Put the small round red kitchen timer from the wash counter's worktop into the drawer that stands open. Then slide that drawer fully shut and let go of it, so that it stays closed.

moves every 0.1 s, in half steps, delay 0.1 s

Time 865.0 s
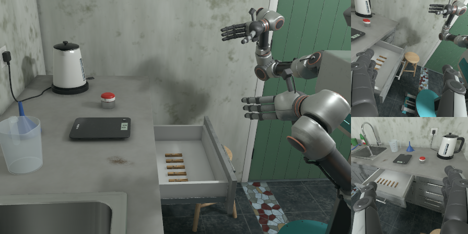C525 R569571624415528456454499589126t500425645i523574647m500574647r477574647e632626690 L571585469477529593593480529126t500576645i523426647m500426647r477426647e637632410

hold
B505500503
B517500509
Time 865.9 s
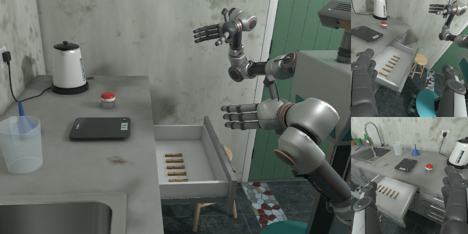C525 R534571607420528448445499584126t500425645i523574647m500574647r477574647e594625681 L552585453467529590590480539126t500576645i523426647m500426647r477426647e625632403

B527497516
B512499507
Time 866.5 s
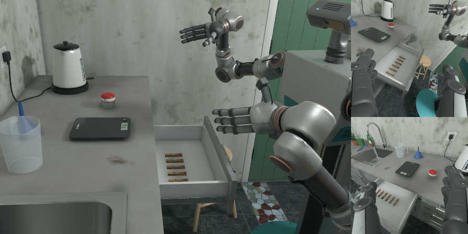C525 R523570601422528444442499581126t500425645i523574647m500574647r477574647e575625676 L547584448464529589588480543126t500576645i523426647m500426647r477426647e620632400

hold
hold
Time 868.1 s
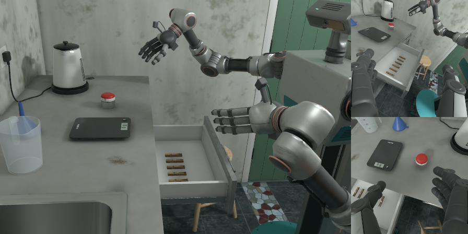C525 R472593597437570466456504590091t500442645i523552646m500552646r477552646e552613660 L547585448464529589588480543126t500576645i523426647m500426647r477426647e620632399

R386554485514514473500t500506500i500498500m500498500r500498500e440464411
R398560485514512473500t500500499i500503500m500503500r500503500e447462411
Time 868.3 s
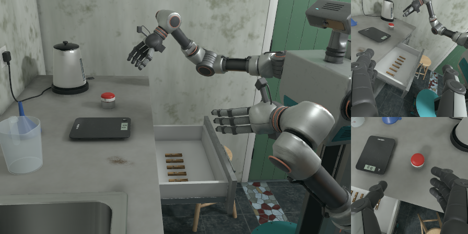C525 R460599595443578473461504592085t500446645i523549647m500549647r477549647e545610650 L547585448464529589588480543126t500576645i523426647m500426647r477426647e620632400

R413564485513510475500
R430568488513510478500
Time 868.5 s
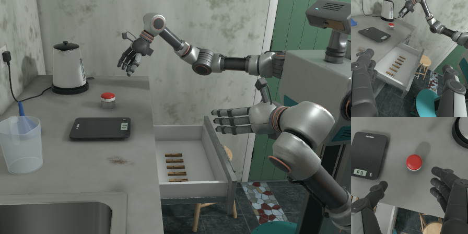C525 R449606594451585479465503594085t500447645i523550647m500550647r477550647e539605641 L547585448464529589588480543126t500576645i523426647m500426647r477426647e620632400

R446568489511510481500
R464558489509508487500i500501500m500501500r500501500
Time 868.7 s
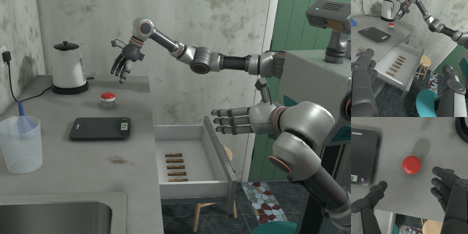C525 R442614593458590484468502595087t500446645i523551647m500551647r477551647e535601632 L547585448464529589588480543126t500576645i523426647m500426647r477426647e620632400

R479542492507506490500
R491522496
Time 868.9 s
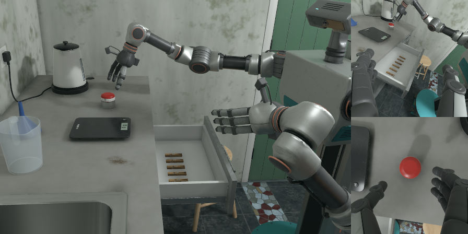C525 R439620592463592488471500596087t500446645i523551647m500551647r477551647e533599626 L547585448464529589588480543126t500576645i523426647m500426647r477426647e620632400

R497506498
hold
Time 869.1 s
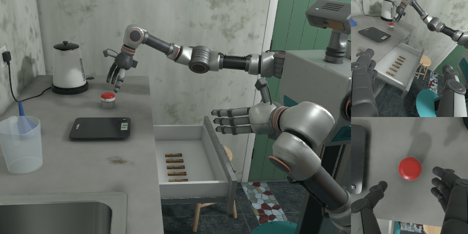C525 R438621592464593489472500596087t500446645i523552647m500552647r477552647e533598624 L547585448464529589588480543126t500576645i523426647m500426647r477426647e620632400

R500500500
R500504500
R493516500
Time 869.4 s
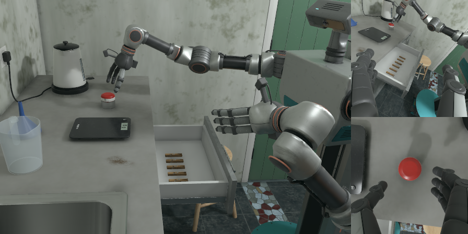C525 R438621592464593489472500596087t500446645i523552647m500552647r477552647e533598624 L547585448464529589588480543126t500576645i523426647m500426647r477426647e620632400

R484532498t500504500i500497500m500497500r500497500
R478548497t500503500i500499500m500499500r500499500
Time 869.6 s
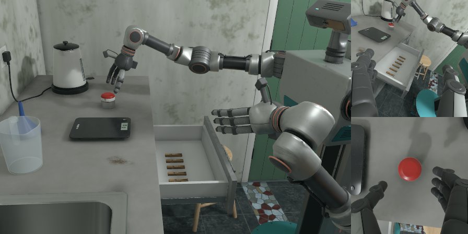C525 R438623592464593489472500596087t500446645i523552647m500552647r477552647e533598623 L547585448464529589588480543126t500576645i523426647m500426647r477426647e620632400

R475558494t500508500i500496500m500496500r500496500
R477554494t500504500i500496500m500496500r500496500
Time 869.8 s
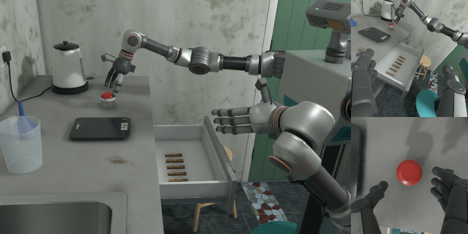C525 R435628591464593489472500596084t500448645i523550647m500550647r477550647e532599621 L547585448464529589588480543126t500576645i523426647m500426647r477426647e620632400

R482546495i500497500m500497500r500497500
R488536496t500498500i500498500m500498500r500498500
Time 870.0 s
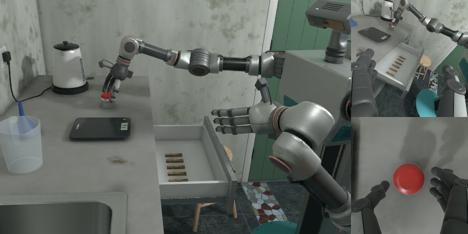C525 R433634591464593489472500596079t500452645i523548647m500548647r477548647e532600619 L547585448464529589588480543126t500576645i523426647m500426647r477426647e620632400

R492526497t500502500i500495500m500495500r500495500
R494514498t500503500i500495500m500495500r500495500
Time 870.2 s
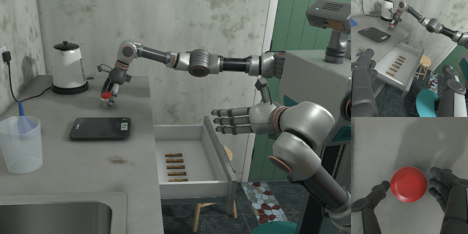C525 R431638590464593489472500596078t500451645i523547647m500547647r477547647e532601617 L547585448464529589588480543126t500576645i523426647m500426647r477426647e620632400

Rt500504500i500495500m500495500r500495500
R500500500t500504500
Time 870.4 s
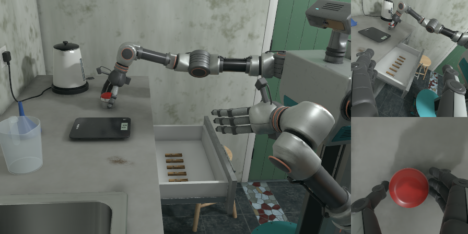C525 R431640590464593489472500596073t500452645i523544647m500544647r477544647e532601616 L547585448464529589588480543126t500576645i523426647m500426647r477426647e620632400

Rt500506500i500495500m500495500r500495500
R500500500501500498500t500510500i500491500m500491500r500491500
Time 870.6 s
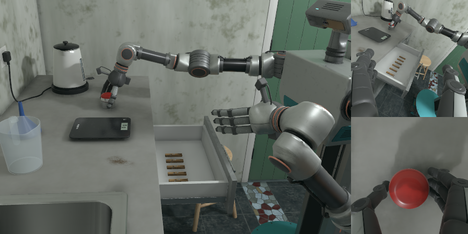C525 R431640590464592489472500596069t500454645i523542647m500542647r477542647e532601616 L547585448464529589588480543126t500576645i523426647m500426647r477426647e620632400

R500500500t500508500i500494500m500494500r500494500
Ri500497500m500497500r500497500
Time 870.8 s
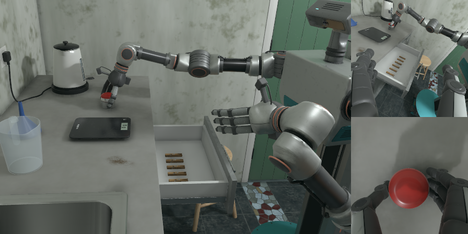C525 R431640590464593489472500596062t500458645i523538647m500538647r477538647e531600616 L547585448464529589588480543126t500576645i523426647m500426647r477426647e620632400

Rt500509498i500497499m500495499r500497499
Rt500515497i500494499m500491499r500494499
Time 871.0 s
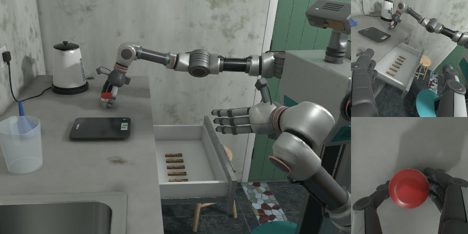C525 R431640590464593490472500596058t500461645i523535647m500537647r477535647e531600616 L547585448464529589588480543126t500576645i523426647m500426647r477426647e620632400

Ri500494499r500494499
Rt500516497i500493499m500486498r500492499
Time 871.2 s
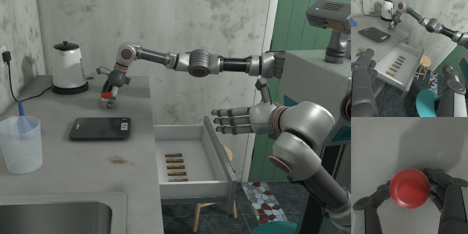C525 R431640590464593490472500596056t500463644i523533646m500538647r477534646e531600616 L547585448464529589588480543126t500576645i523426647m500426647r477426647e620632400

Ri500494499m500484498r500491499
Rt500516497
hold
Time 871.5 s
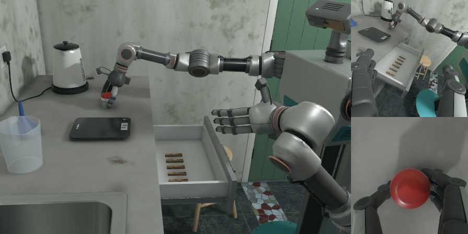C525 R431640590464593490472500596055t500464644i523530646m500537647r477532646e531600616 L547585448464529589588480543126t500576645i523426647m500426647r477426647e620632400

R502496501 L502504501t500497500i500503500m500503500r500503500
R510478497 L505520506492500501500t500491500i500509500m500509500r500509500
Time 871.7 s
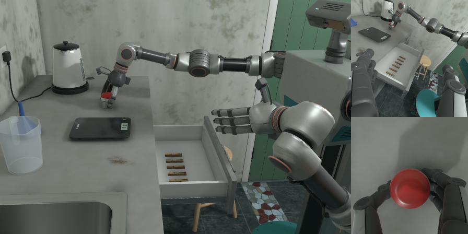C525 R431640590464593490472500596055t500464644i523530646m500537647r477532646e531600616 L547585448464529589588480543126t500576645i523426647m500426647r477426647e620632400

R520456492 L512540518482500505500t500488500i500512500m500512500r500512500
R542444483499502502500 L521552539474502506500t500490500i500511500m500511500r500511500
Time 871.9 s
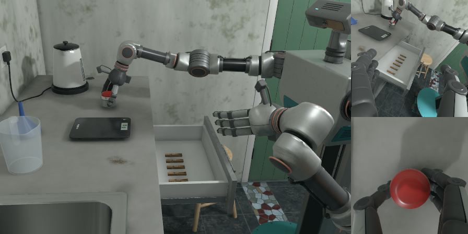C525 R432637590464593490472500596055t500464644i523530646m500537647r477532646e532600617 L547588449464533587588482544119t500570645i523433647m500433647r477433647e621633399

R561444472e511532540 L527558563468502507500t500492500i500511500m500511500r500511500
R580464463 L528550581467502506500t500493500i500511500m500511500r500511500
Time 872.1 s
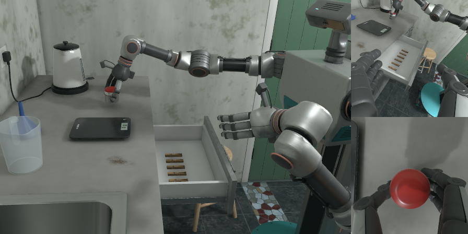C525 R437631587463592490473500596055t500464644i523530646m500537647r477532646e532602621 L550594454463541583589489544106t500563645i523440647m500440647r477440647e623634399

R591484454500502497500 L529540594469502505500t500494500i500511500m500511500r500511500
R597496449500502497500 L529530601471502506500t500493500i500511500m500511500r500511500
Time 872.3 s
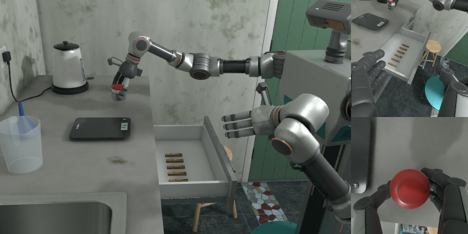C525 R446628583463592490473499596055t500464644i523530646m500537647r477532646e534606625 L553600464463550578589497545095t500560646i523447647m500447647r477447647e625634399

R601500447 L528524603472502505500t500493499i500511500m500511500r500511500
R603500451498502499500e513524526 L528522603474502506500t500492499i500511500m500511500r500511500
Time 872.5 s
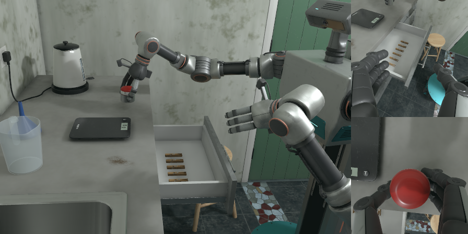C525 R457627577463592491474499597055t500464644i523530646m500537647r477532646e536611629 L556603475462558572590504544085t500556646i523453647m500453647r477453647e622633399

R601500454e511504530 L528522603474502506500t500491500i500512500m500512500r500512500
R602500459e509484533 L528526603475502504500t500490500i500512500m500512500r500512500
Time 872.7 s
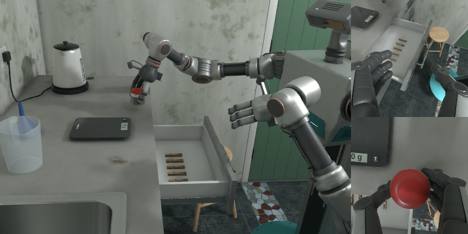C525 R471627571462592491475500597055t500464644i523530646m500537647r477532646e538614634 L559607489460565564590512543071t500551645i523462647m500462647r477462647e612629402

R606500465500502497500e510472539 L528530603475502504500t500489500i500512500m500512500r500512500
R608500471e510462541 L527536600475502504500t500490500i500512500m500512500r500512500
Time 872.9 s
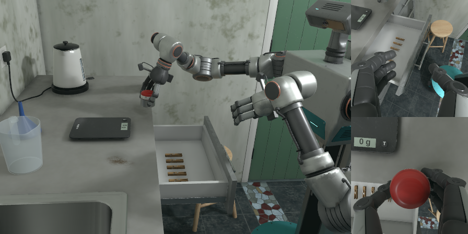C525 R479628568462592491475499597055t500464644i523530646m500537647r477532646e539613636 L562609498460569560590516542062t500546645i523467647m500467647r477467647e607627405

R611500475e510456539 L528542596475502504500t500490500i500513500m500513500r500513500
R610504480500502497500e508468530 L527552590475502504500t500488500i500513500m500513500r500513500
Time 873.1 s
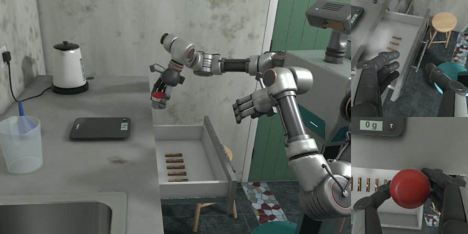C525 R494628564462592491476499597055t500464644i523530646m500537647r477532646e540606642 L565615511459575551589523538045t500539645i523476647m500476647r477476647e592622416

R606514485e506478519 L526562582475502504500t500488500i500508500m500508500r500508500
R595536486e507490517 L524574571477502505500t500488499i500506499m500506499r500506499e444478568
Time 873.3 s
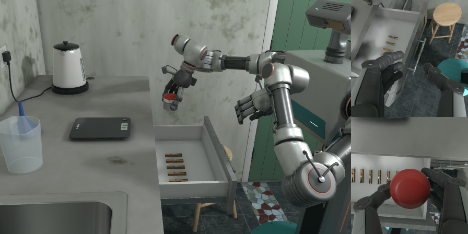C525 R506629563462592492477499597055t500464644i523530646m500537647r477532646e541604645 L568622520457579544589528535032t500533645i523483647m500483647r477483647e584621425

R579560489e508512513 L523584561477502505500t500487499i500504499m500504499r500504499e457482560
R553578491e510532510 L521594547478502504500t500487500i500503500m500503500r500503500e468486553
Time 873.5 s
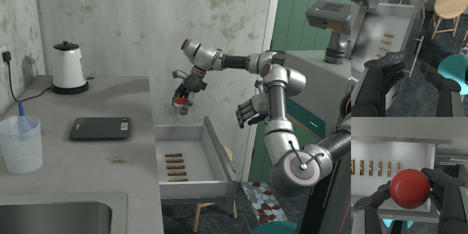C525 R513634562462592492477499597055t500464644i523530646m500537647r477532646e541604645 L570629525456581539589532533025t500528645i523485647m500485647r477485647e581619428

R529592494 L517600532478502504500i500500501m500500501r500500501e477496543
R511598498498502499500 L515604518480502503500t500495498i500505499m500504499r500504499e490518532
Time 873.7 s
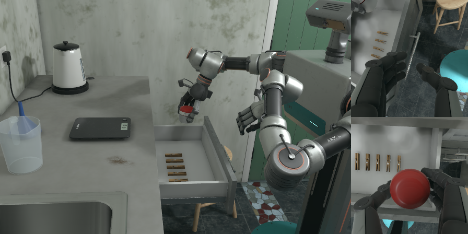C525 R518643561462592492477499597055t500464644i523530646m500537647r477532646e542607646 L572640530455583532588537530016t500521645i523486647m500486647r477486647e577618434

R503596500 L513606509483502503500t500498500i500501500m500501500r500501500e501538523
R503594500 L513606499483502503500t500497499i500502499m500502499r500502499e510546514
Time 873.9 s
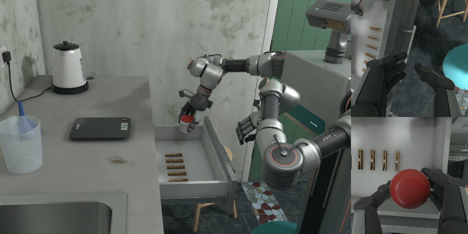C525 R519654561463592492478500598055t500464644i523530646m500537647r477532646e544612647 L573652531454585526588540526012t500517644i523488647m500488647r477488647e576620438

R503588500 L510604490483500503500t500489496i500505498m500505498r500505498e515546506
R500568500 L508600486486500502500t500497500i500499500m500499500r500499500
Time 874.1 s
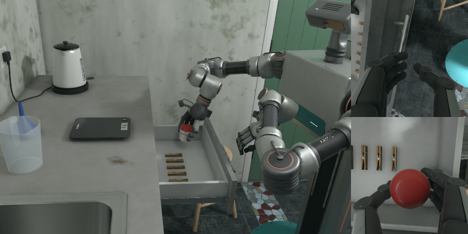C525 R519664561463592492478500598055t500464644i523530646m500537647r477532646e546617648 L574663531453586521587543523010t500516644i523489646m500488646r477488646e577625440

R500548500 L506592485489500502500t500497499i500501500m500502500r500502500
R500534500 L505570486492500501500t500503502i500497501m500497501r500497501
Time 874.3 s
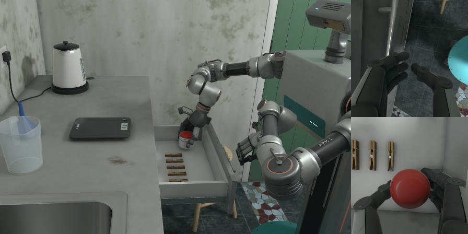C525 R519671561463592491478500598055t500464644i523530646m500537647r477532646e547620649 L575674529452586516587545521005t500512643i523490646m500490646r477490646e579630440

R500524500t500512498i500497500m500489498r500494499 L503546490494502501500
R502514501t500504500i500499500m500496500r500498500 L502522494
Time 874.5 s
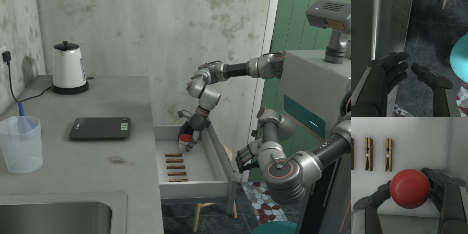C525 R519675561463592491478500598056t500464644i523530646m500537647r477532646e548622649 L575681528451586514587546520006t500513644i523489646m500489646r477489646e581633439

Rt500499500i500501500m500501500r500501500 L501506498
Rt500499500i500502500m500501500r500502500
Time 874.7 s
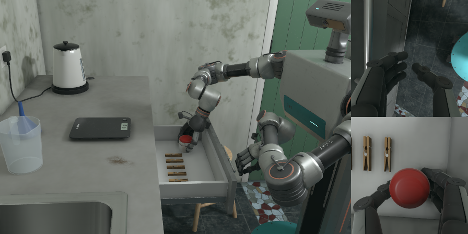C525 R519675561462592491478500598057t500463645i523530646m500538647r477532646e548623649 L576683527451586514587546519009t500514644i523488646m500488646r477488646e582633439

Rt500499500i500502500m500502500r500502500
R500502500t500498500i500503500m500502500r500503500
Rt500495500i500507500m500505500r500509501
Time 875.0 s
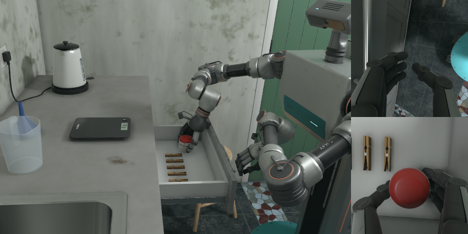C525 R519676561462592491478500598060t500461645i523532646m500539647r477533646e548623649 L576683527451586514587546519009t500514645i523488646m500487646r477487646e582634439

Rt500489500i500513501m500509500r500516501
Rt500492500m500506500r500518501
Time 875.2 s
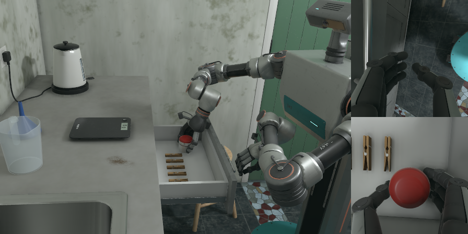C525 R519676561463592491478500598065t500459645i523536646m500542647r477535646e548623649 L576683527451586514587546519009t500514645i523488646m500487646r477487646e582634439

Rt500495500m500502500r500517500
Rr500512500
